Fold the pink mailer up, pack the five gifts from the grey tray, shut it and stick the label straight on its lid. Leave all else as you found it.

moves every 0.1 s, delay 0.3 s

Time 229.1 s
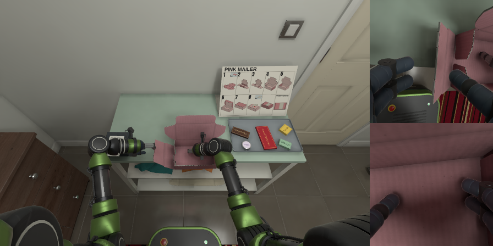C555 R524717357506593537600494500062t500461646i512538647m488542648e556658251 L457691348539586533591458503040t500529646i512472647m488472647e446658246 E500554

R500512497t500480505i500515503m500508503 L499524499
Rt500483503m500508503
Rt500482503m500509503
Rt500480503m500510503
Rt500479503m500511503
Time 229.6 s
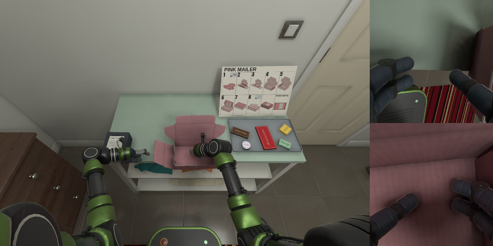C554 R525717358508592539600492500039t500476643i512534647m488531645e556658251 L449709348553579530581442507040t500529646i512472647m488472647e442658253 E500554

Rt500478503m500512503
Rt500478502m500513503
Rt500478502m500513503 L500502501
Rt500478501m500513502 L500502502
Rt500480501m500513502
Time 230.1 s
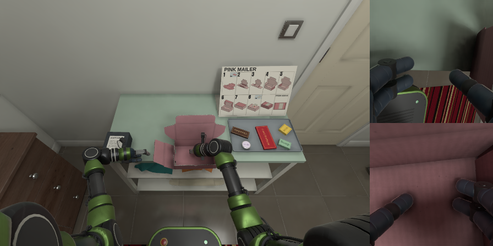C554 R525717358507592539600493500047t500470644i512536647m488532646e556658252 L449709349553579531581442507040t500529646i512472647m488472647e442658254 E500554

Rm500513501
L500501500
hold
Rt500486501
Rt500488501 L506501500500500499500
